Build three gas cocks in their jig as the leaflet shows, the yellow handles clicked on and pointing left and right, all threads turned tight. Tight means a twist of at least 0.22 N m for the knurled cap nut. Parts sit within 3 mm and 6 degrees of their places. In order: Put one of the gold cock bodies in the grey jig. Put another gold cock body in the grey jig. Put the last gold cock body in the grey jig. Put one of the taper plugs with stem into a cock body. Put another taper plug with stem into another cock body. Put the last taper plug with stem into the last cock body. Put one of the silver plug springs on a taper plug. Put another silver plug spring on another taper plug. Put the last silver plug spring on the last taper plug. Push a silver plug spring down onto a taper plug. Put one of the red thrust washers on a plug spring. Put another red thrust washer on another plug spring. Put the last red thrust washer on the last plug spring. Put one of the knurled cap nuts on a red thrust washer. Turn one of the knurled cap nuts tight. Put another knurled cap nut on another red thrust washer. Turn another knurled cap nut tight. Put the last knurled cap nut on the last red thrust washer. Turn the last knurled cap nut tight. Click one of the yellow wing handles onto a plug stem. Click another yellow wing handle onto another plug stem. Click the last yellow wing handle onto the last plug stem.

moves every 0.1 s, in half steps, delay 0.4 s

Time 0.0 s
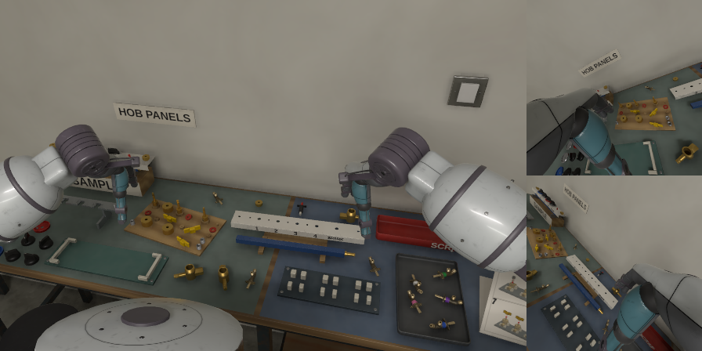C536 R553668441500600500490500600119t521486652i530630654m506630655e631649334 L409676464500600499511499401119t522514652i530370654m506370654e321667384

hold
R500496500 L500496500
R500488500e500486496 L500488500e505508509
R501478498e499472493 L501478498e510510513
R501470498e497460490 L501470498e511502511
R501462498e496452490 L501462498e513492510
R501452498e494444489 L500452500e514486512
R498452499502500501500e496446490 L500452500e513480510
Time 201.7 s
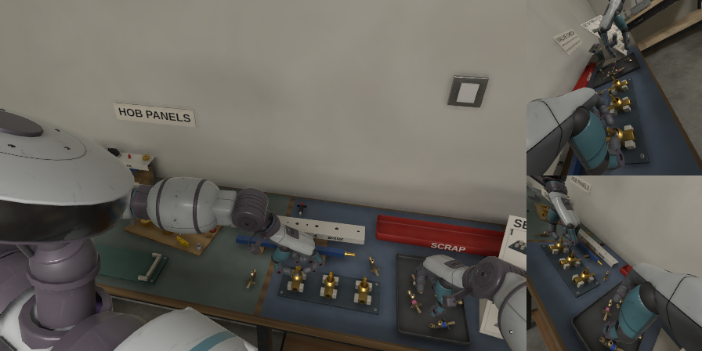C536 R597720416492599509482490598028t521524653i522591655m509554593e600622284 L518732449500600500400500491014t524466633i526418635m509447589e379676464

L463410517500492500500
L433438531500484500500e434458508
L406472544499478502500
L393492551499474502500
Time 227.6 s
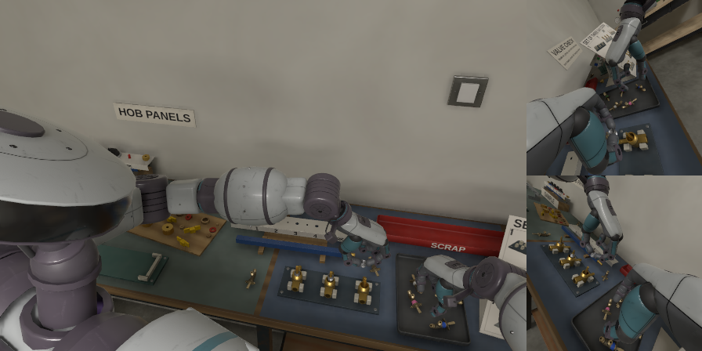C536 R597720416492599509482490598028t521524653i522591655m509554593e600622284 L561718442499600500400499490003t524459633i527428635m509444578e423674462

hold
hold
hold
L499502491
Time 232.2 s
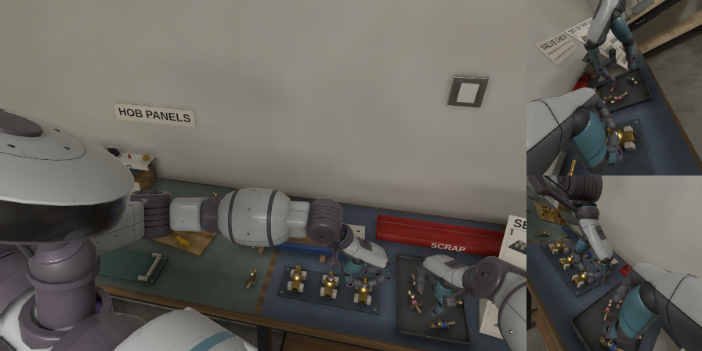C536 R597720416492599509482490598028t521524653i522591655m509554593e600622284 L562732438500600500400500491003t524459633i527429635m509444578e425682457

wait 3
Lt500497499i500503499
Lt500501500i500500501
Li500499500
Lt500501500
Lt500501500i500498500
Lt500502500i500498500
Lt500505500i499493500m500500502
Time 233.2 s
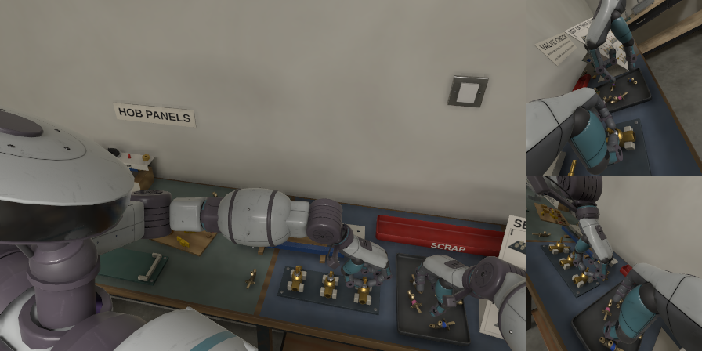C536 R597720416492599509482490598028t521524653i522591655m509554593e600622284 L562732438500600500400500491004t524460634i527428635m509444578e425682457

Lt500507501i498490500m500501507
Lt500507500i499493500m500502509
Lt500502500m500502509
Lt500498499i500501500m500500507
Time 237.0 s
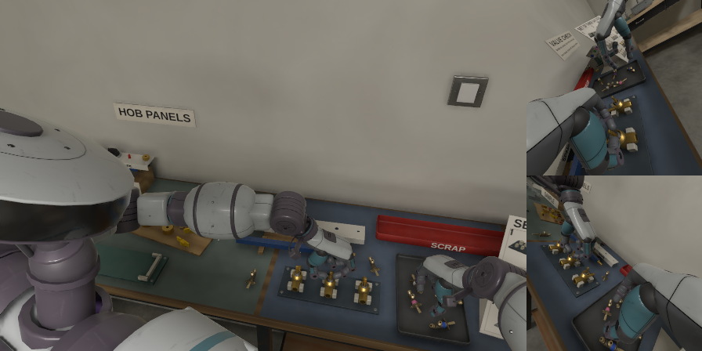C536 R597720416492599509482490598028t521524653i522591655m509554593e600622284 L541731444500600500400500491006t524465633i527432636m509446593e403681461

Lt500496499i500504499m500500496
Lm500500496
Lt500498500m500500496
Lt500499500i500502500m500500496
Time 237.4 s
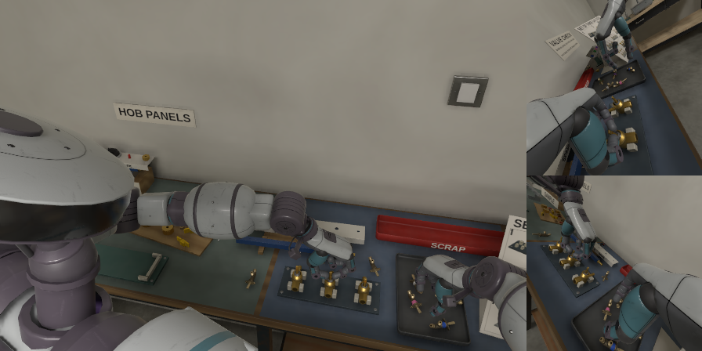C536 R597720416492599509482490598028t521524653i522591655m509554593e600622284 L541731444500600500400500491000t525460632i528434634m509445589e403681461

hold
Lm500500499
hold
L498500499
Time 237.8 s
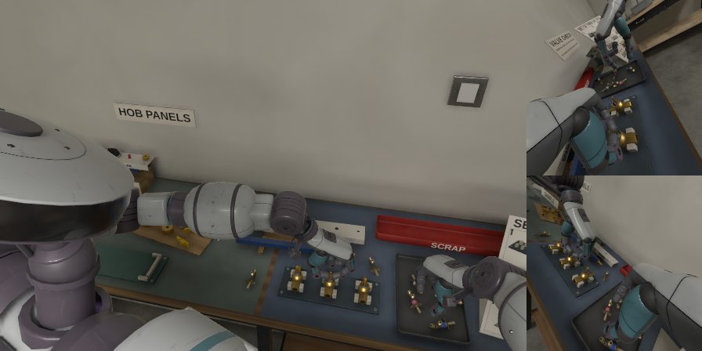C536 R597720416492599509482490598028t521524653i522591655m509554593e600622284 L541731444500600500400500491000t524459633i528435635m509445585e403681461

L495500496
L495504496i500502498
L496510498t500498499
L498514499i501504498m500500499
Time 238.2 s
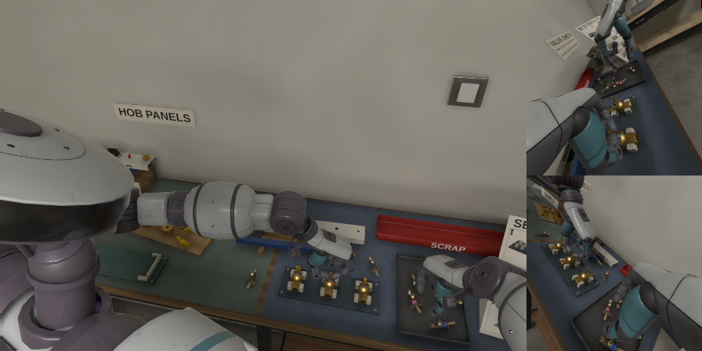C536 R597720416492599509482490598028t521524653i522591655m509554593e600622284 L541731444500600500400500491000t524459633i528435635m509445582e403681461

L500500500t500497499i501505498m500499498
Lm500499497
Lt500495499i501506498
Li501506497m500500498
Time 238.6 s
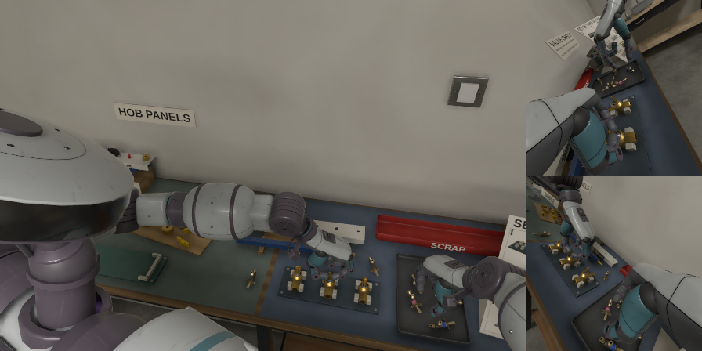C536 R597720416492599509482490598028t521524653i522591655m509554593e600622284 L541731443500600500400500491000t524459633i528434635m509445583e403682461

hold
hold
Lt501496498i501505497
L498500499t500498499i500502499
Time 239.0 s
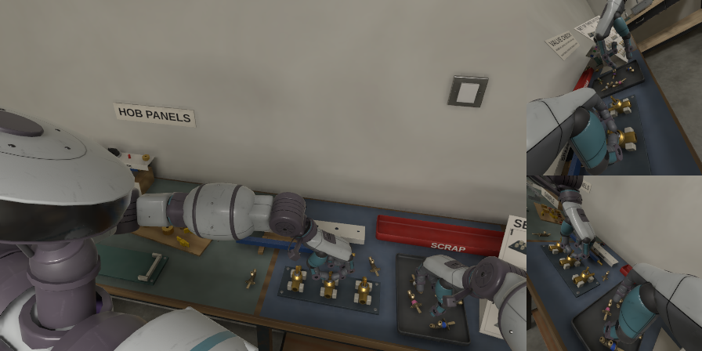C536 R597720417492599509482490598028t521524653i522591655m509554593e600622284 L541731443500600500400500491000t524459633i528435636m509444580e403682461

Lt500501500i500499500
L497498501
Lt500501500i500499500
L500500500t500502500i500499500
Lt500503500i500498500
Lt500506500i499493499m500501503
Lt500508500i498485499m500500507
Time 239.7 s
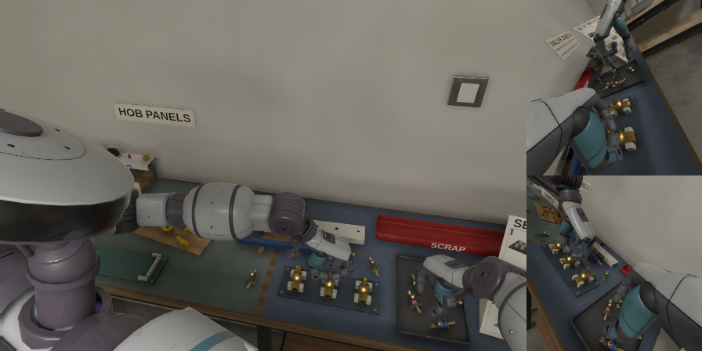C536 R597720416492599509482490598028t521524653i522591655m509554593e600622284 L540731443500600500400500491000t524459633i528433636m509445579e403682461

Lt500510502i498483499m500502509
Lt500506500i499489500m500501509
Lt500502500i499497500m500500507
Lt500499499i500501500
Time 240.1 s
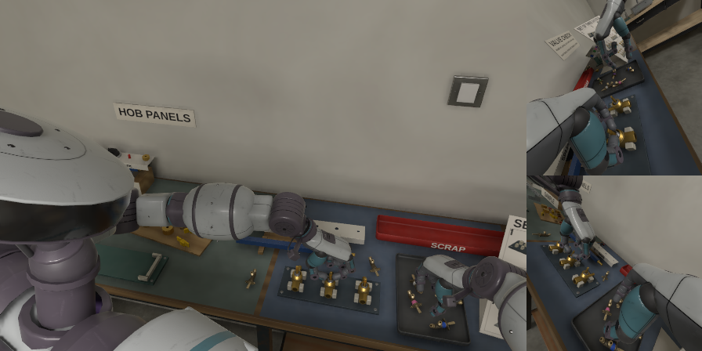C536 R597720416492599509482490598028t521524653i522591655m509554593e600622284 L540731443500600500400500491007t524464633i527429635m509445580e403682461

Lt500498500
Lt500497500m500500501
L500498500
L500496500
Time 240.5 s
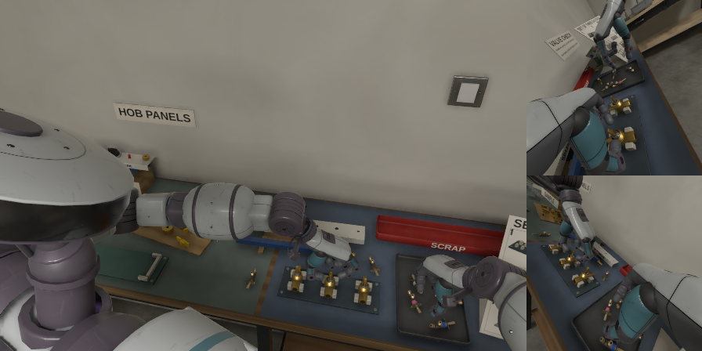C536 R597720416492599509482490598028t521524653i522591655m509554593e600622284 L540731443500600500400500491020t524470633i525416635m509446591e403682461

L500476500
L497452501
L483424510
L463412522500502500500
L434432540500504500500e436454525
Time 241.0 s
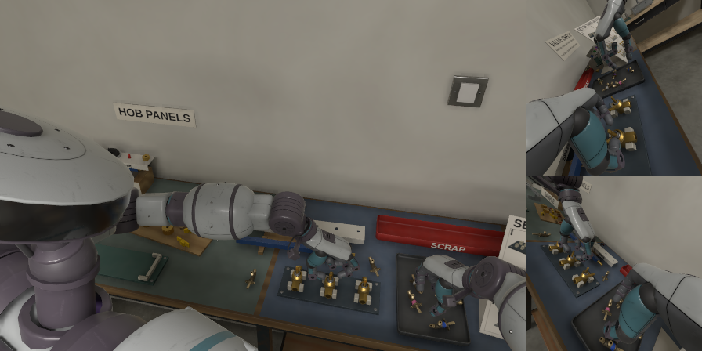C536 R597720416492599509482490598028t521524653i522591655m509554593e600622284 L540730443500600500400500491016t524467633i526416635m509446592e403682461

L408466555500506500500e405460520
L392492564497508501500
L389500565497508501500
L392502564499508502500
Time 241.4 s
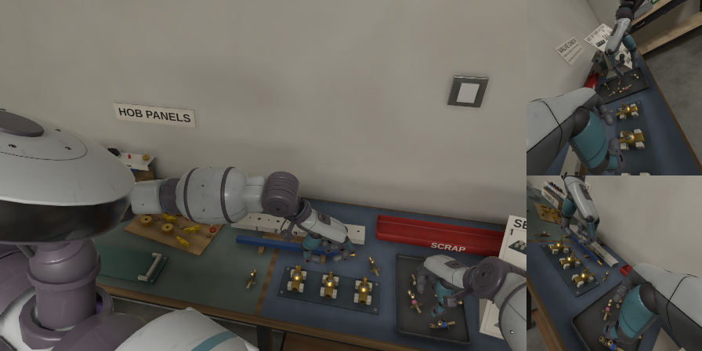C536 R597720416492599509482490598028t521524653i522591655m509554593e600622284 L536715446500600501400500492016t524467633i526416635m509446592e400676465

L392502564499508502500
L392502564499508502500e392462488
L392502564500506500500e398460484
L392502564499506502500e402462479
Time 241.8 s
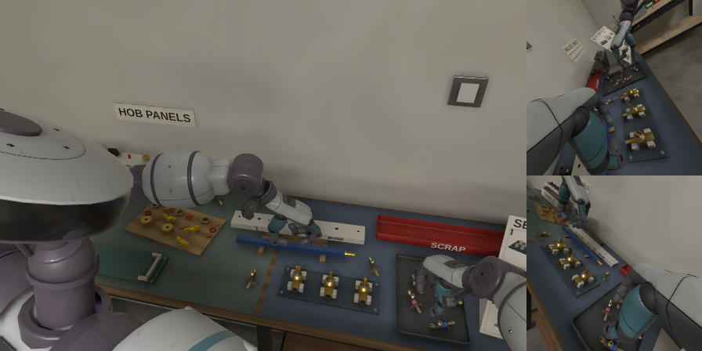C536 R597720417492599509482490598028t521524653i522591655m509554593e600622284 L513712459500600500400500497016t524467633i526416635m509446592e378669467

L392502564497508501500e410464476
L394500564497508501500e416462474
L394502563499506502500
L394502563499506502500
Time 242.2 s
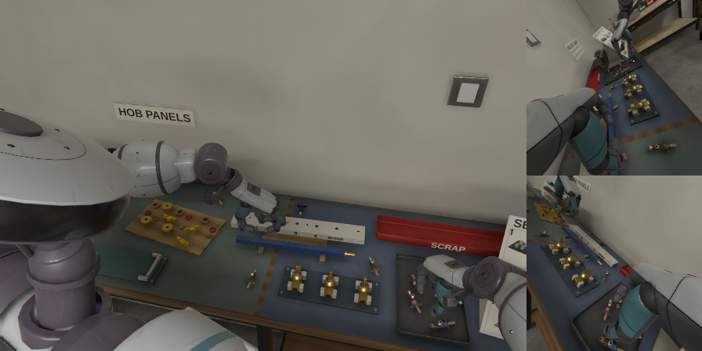C536 R597720416492599509482490598028t521524653i522591655m509554593e600622284 L491712471500600501400500502016t524467633i526416635m509446592e355662464

L393502562499508502500
L392500564500508500500
L393502562500506500500
L394502563499506502500e453466477
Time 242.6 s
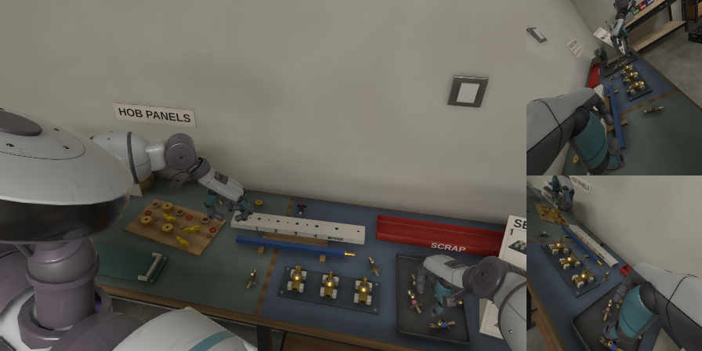C536 R597720416492599509482490598028t521524653i522591655m509554593e600622284 L468712484500600500400500508016t524467633i526416635m509446592e337654459

L394502563499508502500
L394500564499508502500
L394500563499508502500
L393502562499506502500
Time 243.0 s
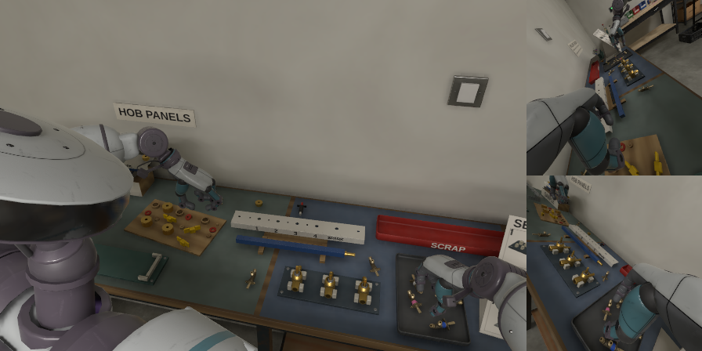C536 R597720416492599509482490598028t521524653i522591655m509554593e600622284 L446712497501600500401501513016t524467633i526416635m509446592e324648452

L393504562499506502500
L393506562501508503500
L398514560501508503500e496492498
L419548549499506502500e504504502
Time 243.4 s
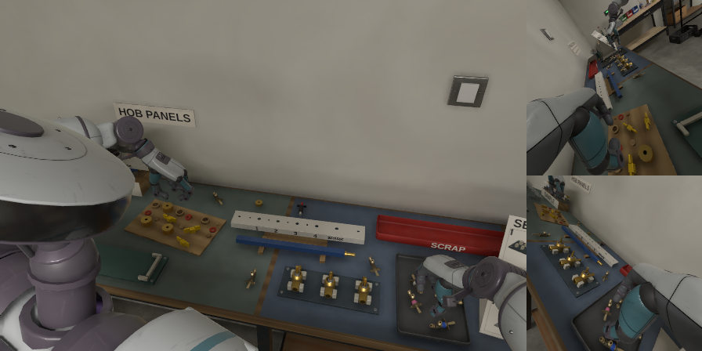C536 R597720416492599509482490598028t521524653i522591655m509554593e600622284 L424712510501600500402501519016t524467633i526416635m509446592e316642447

L447582534
L475598514
L494582504
L500552500
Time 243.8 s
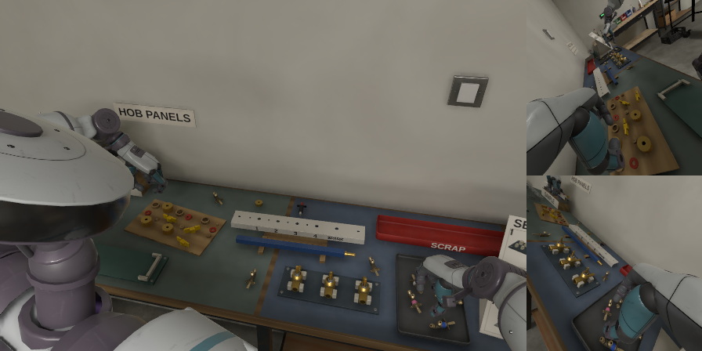C536 R597720416492599509482490598028t521524653i522591655m509554593e600622284 L401714522501600500403501524016t524467633i526416635m509446592e313640445

L501530498
L500510500502500501500
L501504498
hold
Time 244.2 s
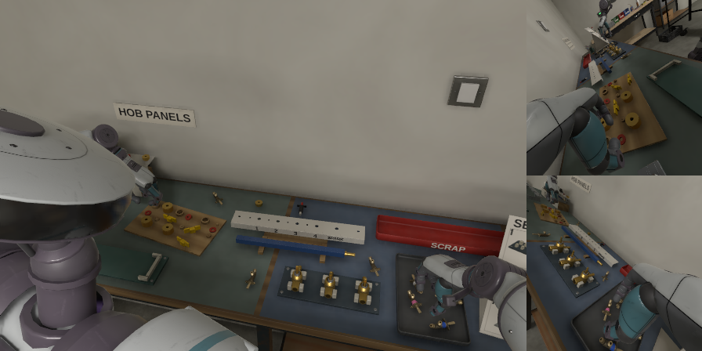C536 R597720417492599509482490598028t521524653i522591655m509554593e600622284 L396732526500600499403501524016t524467633i526416635m509446592e316646446

hold
hold
L502504501
L501508503
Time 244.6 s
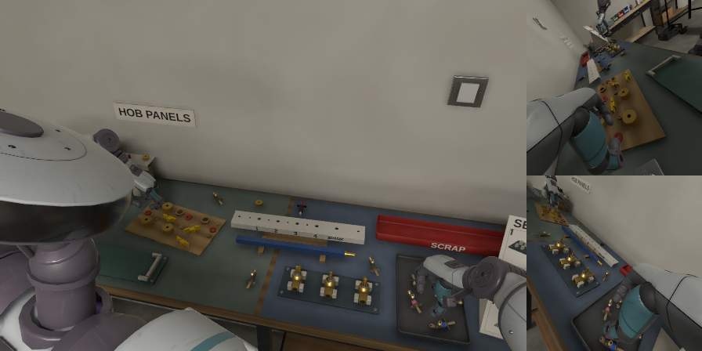C536 R597720416492599509482490598028t521524653i522591655m509554593e600622284 L396734525500600500403500524016t524467633i526416635m509446592e317647447

L503512503
L503510503
L502512501
L500512500
L500512500
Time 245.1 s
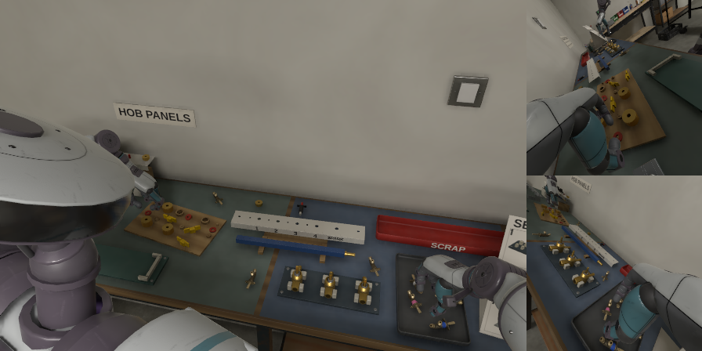C536 R597720416492599509482490598028t521524653i522591655m509554593e600622284 L397735526500600500403500524016t524467633i526416635m509446592e317648447

L500512500
L500512500
L500512500
L500512500
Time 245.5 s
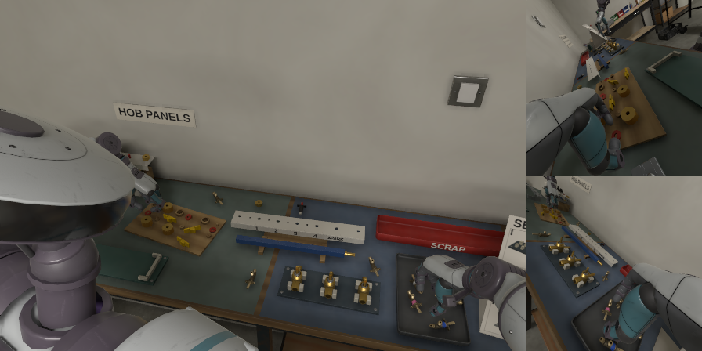C536 R597720416492599509482490598028t521524653i522591655m509554593e600622284 L397738526500600500403500524016t524467633i526416635m509446592e318649447

L501512498
L500512500
L500500500
Li500499501
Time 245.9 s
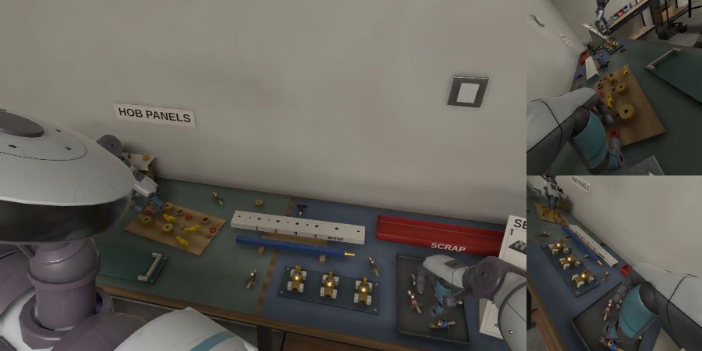C536 R597720416492599509482490598028t521524653i522591655m509554593e600622284 L397740526500600500403500524016t524467633i526416635m509446592e319650447

hold
hold
hold
hold
